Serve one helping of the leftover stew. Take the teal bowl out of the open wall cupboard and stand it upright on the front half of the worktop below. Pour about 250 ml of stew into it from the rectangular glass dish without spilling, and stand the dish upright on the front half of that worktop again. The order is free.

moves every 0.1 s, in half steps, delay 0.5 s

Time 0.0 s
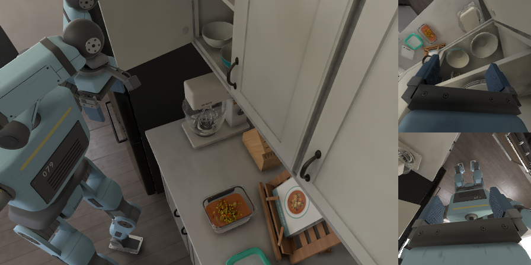C550 R440632384500600500471500404094e369610317 L492616517500600500529500596094e407605477

hold
L500502498
L501504496500502500495e502502488
L500510490502508498500e501502472
L499516482503516496490e497504459
L501524470503522494500e493504448
L501530462505526493494e488504441
L499534459507530493500e485506438
L501536462505532493495e487510439
L504540466506532491500e490512443
L509544473506534491496e493512448
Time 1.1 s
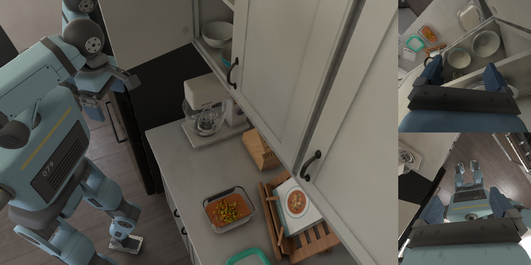C550 R440632384500600500471500404094e369610317 L492619514502600501537498593084e407605468

L511546482505534493500e495508462
L514546490505532493496e496506475
L515548495506532491500e497506481
L517548497506532491496e494502491
L517548497505532493500e498502491
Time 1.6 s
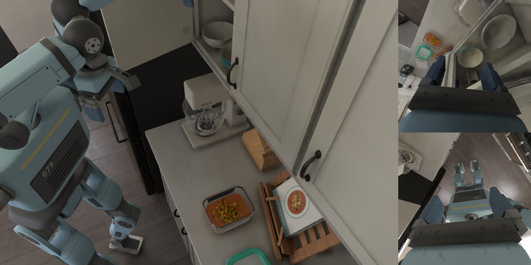C550 R439632384500600500471500404094e369610317 L493631503512599505564489576069e404608453

L517548497505532493496e505508485
L517550495506532491500e503508484
L517550495508532491496e496500497
L515548495508532491500
L515548497505532493497
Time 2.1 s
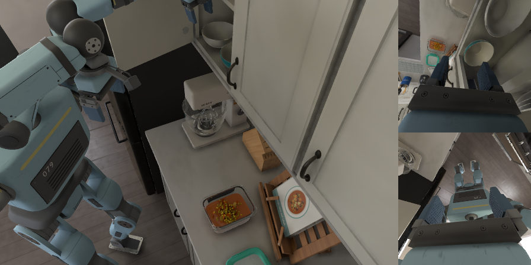C550 R440632384500600500471500404094e369610317 L497643501520598505582480554061e403609448

L515548497505532493500
L517548495505532493500e508504499
L515542495503528492500e511506494
L513534496503522494497e506500503
L507524497503516496500
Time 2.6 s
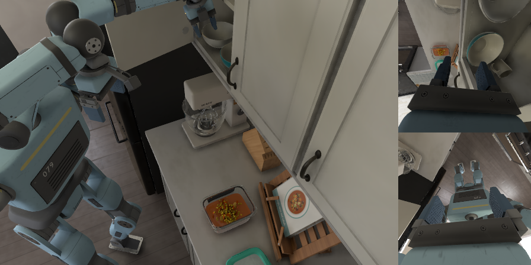C550 R440632384500600500471500404094e369610317 L502658500529596503593471523050e403609448

L502514500502508498500
L500504500500504498500
hold
hold
L502500500
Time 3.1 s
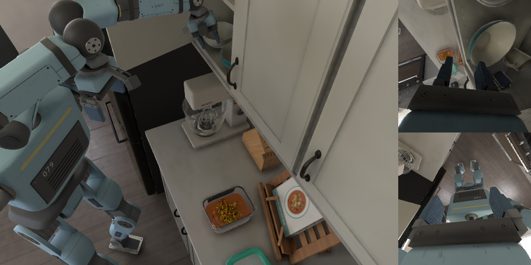C550 R440632384500600500471500404094e369610317 L506668499535594499594465500047e404609449

L502504500
L504508501
L510516502
L516524503
L522534502
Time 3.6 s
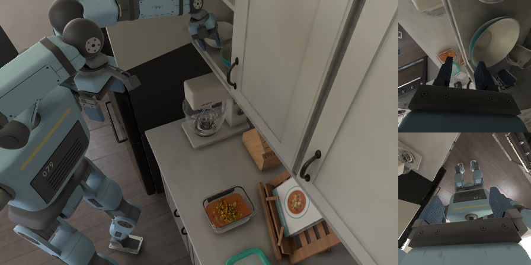C550 R440632384500600500471500404094e369610317 L506669499536593499593464497047e404609449

L524538502502500502500
L524540502
L522538500e526508511
L520534500
L516528503
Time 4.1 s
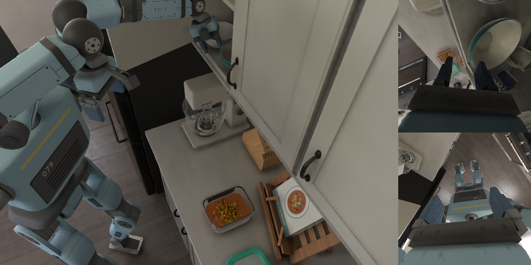C550 R439632384500600500471500404094e369610317 L509674499536593499593464497047e408611450

L510520502500500502500
L506510501
hold
L500500500
L500500500500500500495
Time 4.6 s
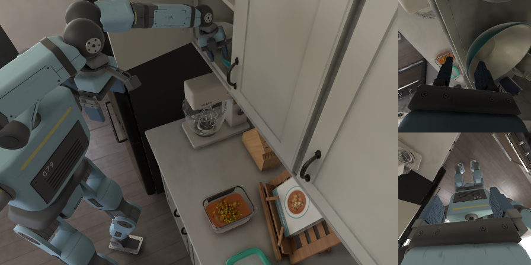C550 R440632384500600500471500404094e369610317 L515684500535594499594465497047e416613452

hold
L500500500500500500495
L500500500500500500495
L500500500500500500495
L500500500500500500495
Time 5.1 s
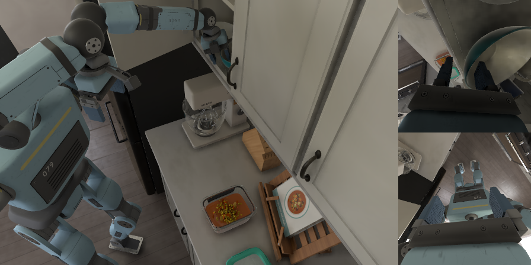C550 R440632384500600500471500404094e369610317 L516685500534594499594466497045e417614452

L500500500500500500495
L500500500500500500495
L500500500500500500495
L500500500500500500495
L500500500500500500495
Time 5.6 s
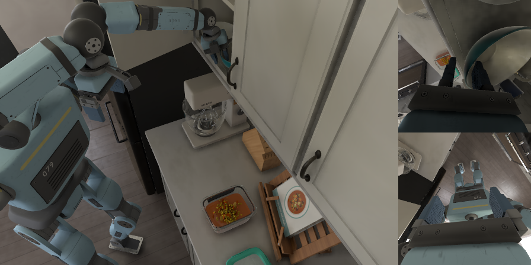C550 R440632384500600500471500404094e369610317 L516685500534594499594466497032e417614452

L500500500500500500495
L500500500500500500495
L500500500500500500495
L500500498500500500495
L500498500500500498496
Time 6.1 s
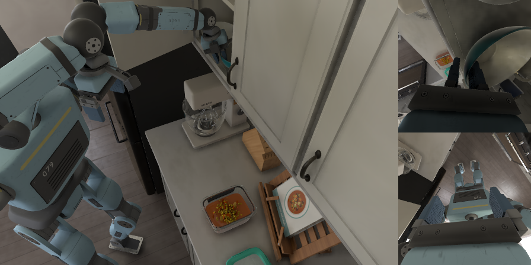C550 R440632384500600500471500404094e369610317 L516685500534594499594466497020e417614452

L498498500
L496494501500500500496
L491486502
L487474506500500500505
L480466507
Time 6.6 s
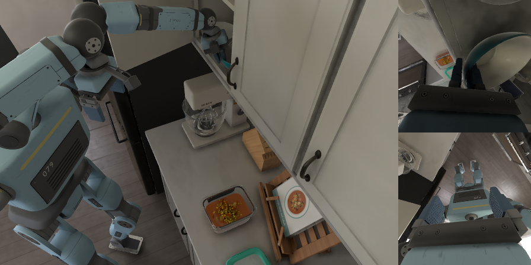C550 R440632384500600500471500404094e369610317 L516686500534594499594466497013e417614452

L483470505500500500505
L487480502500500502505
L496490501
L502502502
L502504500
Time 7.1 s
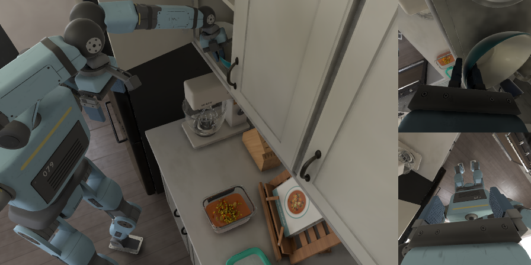C550 R440632384500600500471500404094e369610317 L513681501533594499594467497017e414613452

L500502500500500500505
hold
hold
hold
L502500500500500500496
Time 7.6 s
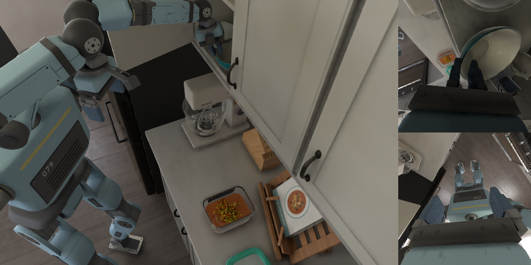C550 R440632384500600500471500404094e369610317 L512679501532595499595468497018e413612451

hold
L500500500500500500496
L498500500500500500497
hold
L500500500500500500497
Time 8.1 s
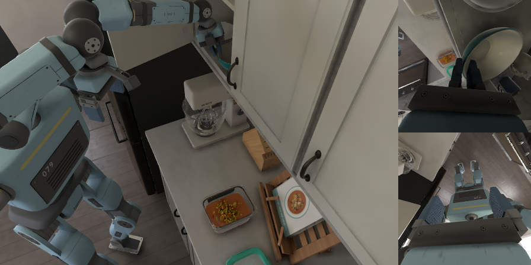C550 R439632384500600500471500404094e369610317 L512679501533595499595467497013e413612451

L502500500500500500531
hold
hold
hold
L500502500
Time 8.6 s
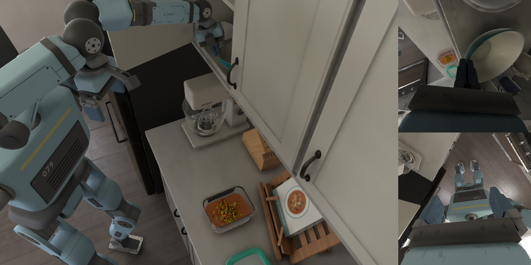C550 R439632384500600500471500404094e369610317 L512679501533595499595467497000e413612451

L500506498
L501514496
L503526492e504502501
L504532491e506504501
L503524492
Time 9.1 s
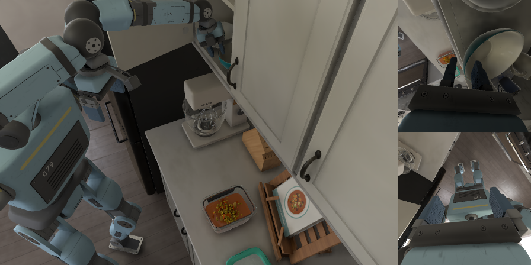C550 R440632384500600500471500404094e369610317 L512679501533595499595467497032e413612451

L503514494
hold
hold
L500500500500500500495
hold
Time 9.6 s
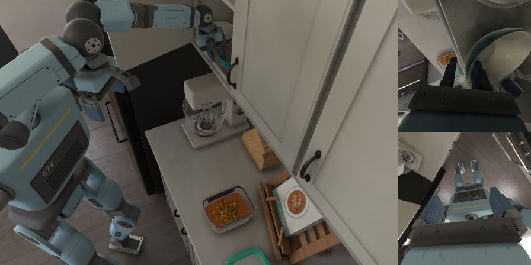C550 R440632384500600500471500404094e369610317 L512684500532595499595468497032e415613451

L500500500
L500500500500500500495
L500500500500500500495
L500500500500500500495
L500500500500500500495
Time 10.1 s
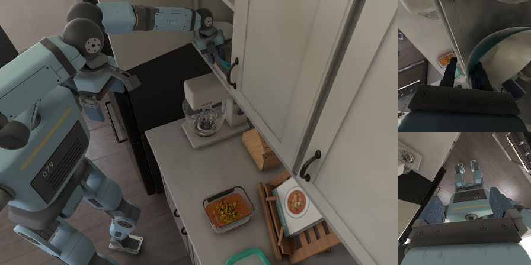C550 R440632384500600500471500404094e369610317 L513685499533595499595467497027e415613451

L500500502500500500495
L500500500500500500495
L500500500500500500495
L500500500500500500496
hold
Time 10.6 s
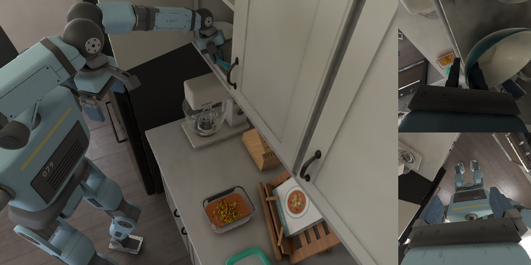C550 R440632384500600500471500404094e369610317 L513685499533595499595467497016e415613451

L500500500500500500496
L500500500500500500505
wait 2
L498494502
L493486503
L489472506500500500500
L484464509
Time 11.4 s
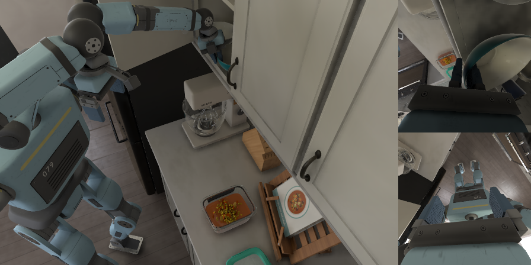C550 R440632384500600500471500404094e369610317 L513685499532595499595468497013e415614451

L486468508
L491478504
L496488501
hold
hold
hold
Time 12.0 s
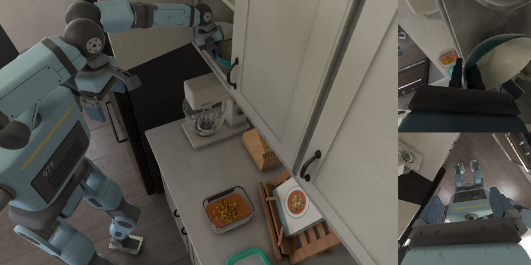C550 R440632384500600500471500404094e369610317 L510680501531595499595469497013e413612451

L498498502
L493498505
L486496510500502498500e494498499
L477496512499506496500e492500490
L463496512499510496500e479492494
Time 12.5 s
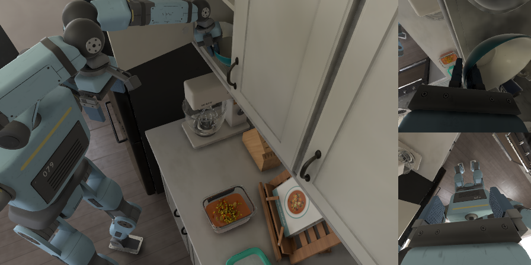C550 R440632384500600500471500404094e369610317 L510678501531595499595469497013e412612451

L452496509500514498500e466484506
L446496504500520498500e463484503
L445496500500526498500e467490494
L446496496500532498500e470492488
L449500491500534498500e472494489
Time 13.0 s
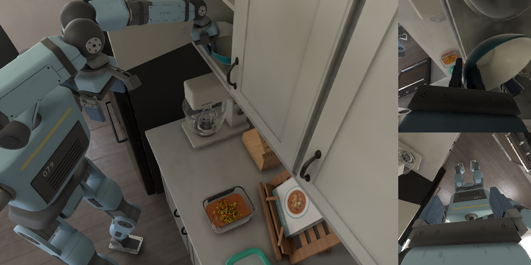C550 R440632384500600500471500404094e369610317 L503678504532595497594468492013e409611450

L453500491500534498500e476496489
L455502492500536500500e479496492
L457504492500536500500e477492504
L459506492500534498500e479494504
L463508491498534498500e486498497
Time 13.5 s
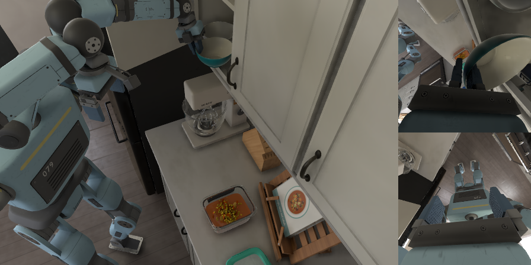C550 R440632384500600500471500404094e369610317 L489678503530595488588468466013e400608448

L465510490498536500500e487496504
L470516486500536500500e493498503
L474524485500534498500e501502494
L484536477498534498500e508502499
L492550468498534500500e510500512
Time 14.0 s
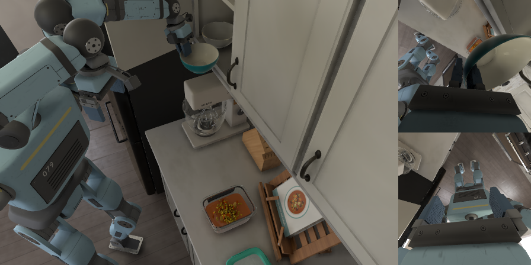C550 R440632384500600500471500404094e369610317 L478681501525595479571468438013e395607447

L497560463500536500500e513498517
L501564462500536500500e519500518
L503566460498534500500e531508508
L506570458498532500500e545520488
L511574459498532498500e553524489
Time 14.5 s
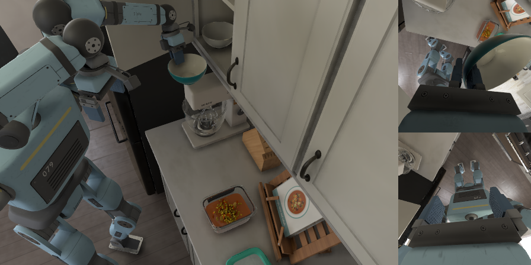C550 R440632384500600500471500404094e369610317 L473691495516595472546468417013e396607447

L517578460498530498500e554522504
L521584461498526500500e561522513
L525588462498522500500e566526516
L529588463498522500500e570536507
L529588463498522500500e575556479
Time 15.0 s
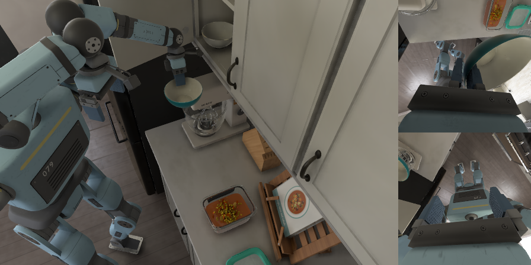C550 R440632384500600500471500404094e369610317 L474709485507595469520468407013e405611447

L532588461498522500500e573572454
L530590459500522500500e569582447
L530590461498522500500e562584450
L529588463498522500500e557586457
L526590468498520500500e553586465
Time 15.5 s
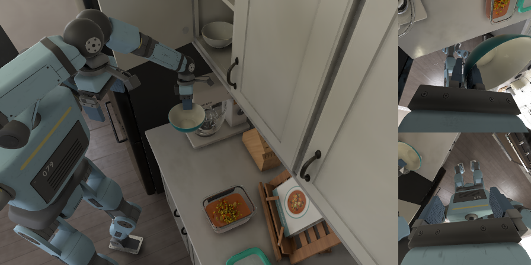C550 R440632384500600500471500404094e369610317 L482734474500595468498468405013e424621446

L523592472498518500500e548584470
L516594477498512500500e544582480
L511598482500506500500e541582485
L506600489e539584489
L503600492498502500500e536584492
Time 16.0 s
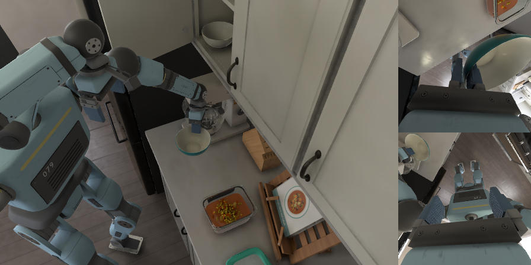C550 R440632384500600500471500404094e369610317 L490760464493595469479468408013e440644432

L503600492e535586498
L503600494e531586499
L501596494e526582503
L501588494e521574506
L501568496e517562507
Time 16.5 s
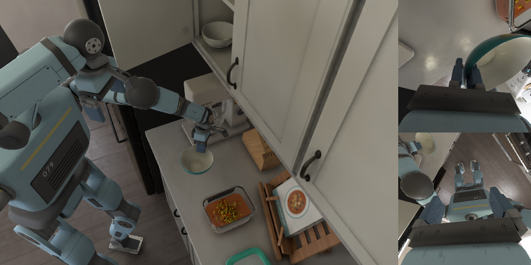C550 R440632384500600500471500404094e369610317 L493787459491595470473468409013e451667427

L500550498
L500534500
L498526500
L500516500
L500512500
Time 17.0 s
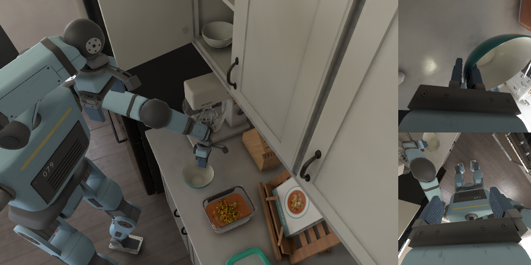C550 R440632384500600500471500404094e369610317 L494814458491595470473468409013e458689427

L500506500
hold
hold
L500504498
hold
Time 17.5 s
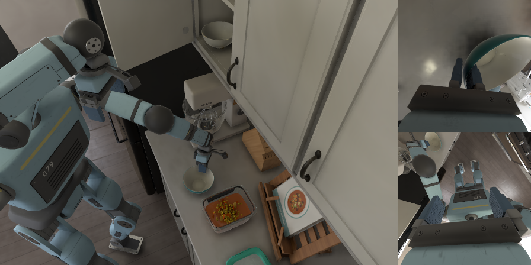C550 R440632384500600500471500404094e369609317 L494820458491595469473468409013e459695428

hold
R504506501 L498506500500500502520
R506514499500502500497
R512534500502506498500
R520554502505510497494e504508487
R526574501507514495500e506510487 L502494502
R528588501507516493496e511512484 L501484504
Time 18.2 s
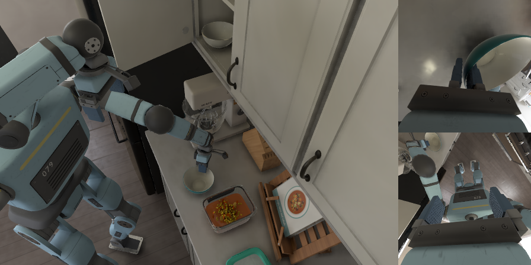C550 R439632384500600500471500404094e369610317 L494820458491594469473467410013e459695429

R530596501507516493500e517514485 L500464510
R530596501507516493496e519514487 L501442516500498500500
R532596502507518493500e522514490 L498422520500496500500
R533596500507518493496e523514494 L492406523502494500500
R530596501507516493500e525514498 L484400521500492500500
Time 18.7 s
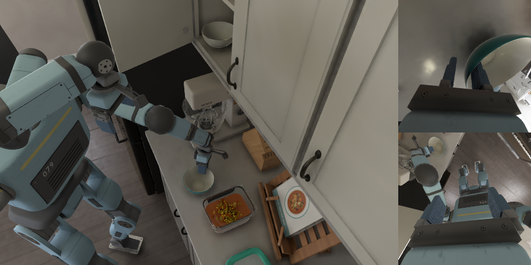C550 R446651384505600505460506408084e371612314 L494818458490594469473467409033e459694429

R530598501507516493497e528516501 L478400518500490500500
R530596501507518493500e530516503 L476400518500488500500
R532598502507518493496e533516508 L478402518500486498500
R532596502507518493500e534518512 L482410519499482496500
R532596502507518495496e536518517 L486418522499480492500
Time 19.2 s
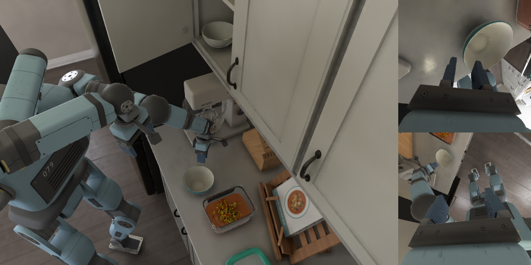C550 R454675384511599510448514416076e377616312 L492797463492595469477468408033e455677427

R533596500507516493500e539520521 L490424523500474488500
R533598500505516493497e540520526 L494428523501470486500e464436508
R533598500505518493500e541522530 L495432526501470484500e463428522
R532596502507518493496e543524534 L497434526499470484500e463420536
R530596501507518493500e543524540 L498444522499474486500e464434530
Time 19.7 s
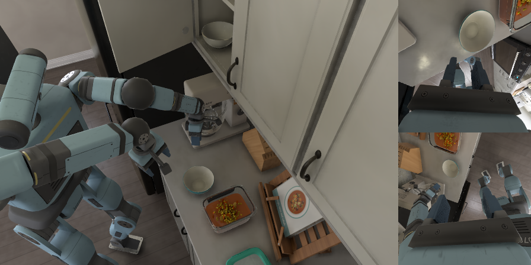C550 R464705385519597514434524428065e387621314 L486769469503595468492468405033e445658425

R532596502507516493496e544526547 L499454516500480488500e467448523
R533596500507516493500e545530553 L498470510501486492500e477468514
R533598500507518493496e546534557 L499486506
R533598500507518493500 L502496502500498500500
R535596500505518493500e549552544
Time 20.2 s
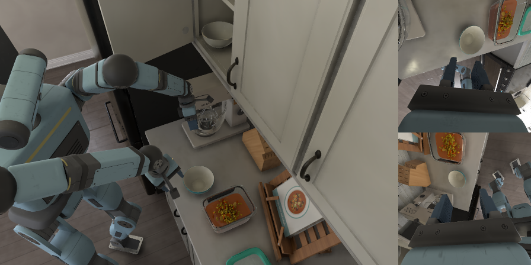C550 R473732385528595517425532442054e398627323 L485752476525592472513468406033e435639431

R534596502505516493500e554570514
R532596504505512495497e556584496 L500500498
R531598506505508497500e552590491
R531596508502506498500e548594493
R530594512e544600484
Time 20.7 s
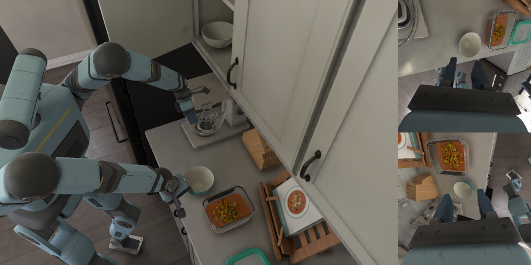C550 R482759385536592518419540457050e412639337 L485749477529592473517468407033e432634433

R528590513e539612466
R524578511e528606460
R521562506e519594465
R514538503e509564473
R506520501e503534484
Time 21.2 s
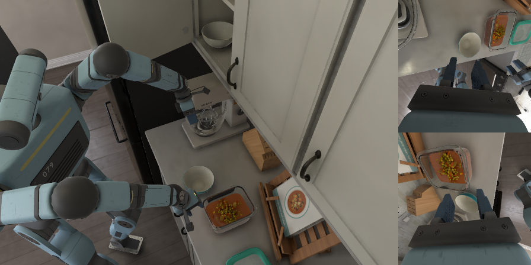C550 R489783387538591518417542463047e426664333 L485749477529592473517468407033e431634432

R502506502e501516492
hold
hold
hold
R502502500e499510492
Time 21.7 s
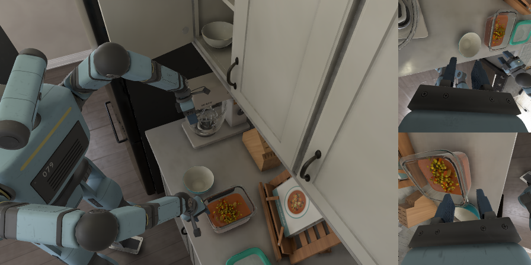C550 R494798389539590518418543463047e430686326 L485749477529592473517468407033e432634433

R504506503e500520488
R508516503e501532486
R513524504500500498497e503550486
R515532509e502560488
R517536509500502500500e502568490
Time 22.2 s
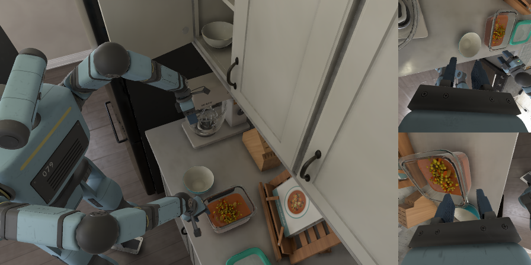C550 R494798389539590518418543463047e430687324 L485749477529592473517468407033e432634433

R519538509e499570494
R519538509e498570498
R517534509e496562499
R513528506500502500500e494552499
R509518504e496532501
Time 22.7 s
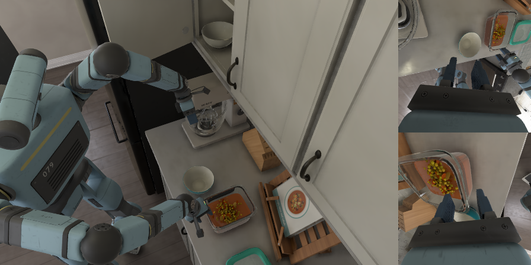C550 R497805391539590518418543463047e431701321 L485749477529592473517468407033e431634433

R504510503e499512504
Re500506500
hold
hold
R500500500500500498460
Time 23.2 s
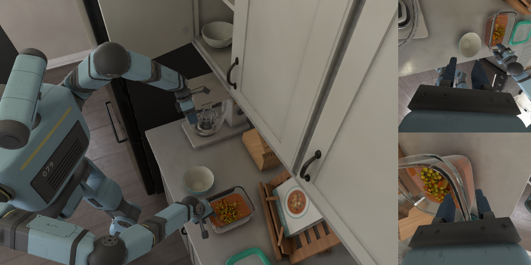C550 R501813393539590517417543464044e430716321 L485749477529592473517468407033e432634433

R500500500500500500460
R500500500500500500460
R500500500500500500478
hold
hold
